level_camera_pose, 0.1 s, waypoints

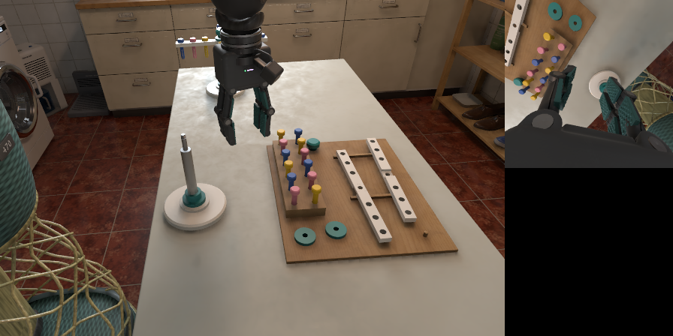R -22 337 553, 0 100 0, -92 0 -40, 54. Base. Camera 573, -2 62 79, 100 2 0
R495584388500600500408500460054 B500500500

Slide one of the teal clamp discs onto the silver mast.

R501588387500600500411500455054 B501500500
